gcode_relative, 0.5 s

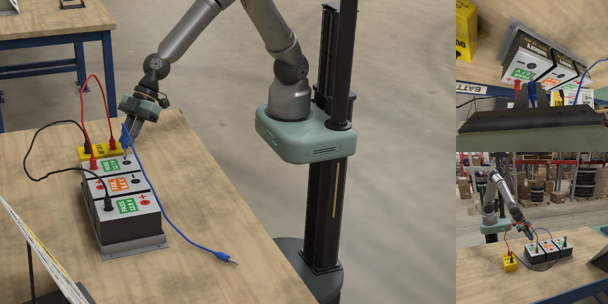R 644 232 1013, 51 37 -78, -58 81 0, 16. Base. Camera 939 1844 1824, -31 -83 -46, -94 34 0

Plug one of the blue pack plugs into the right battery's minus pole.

G91 G1 X0.9 Y1.0 Z-4.6 A0.4 B-0.3 C-0.3 S0.1
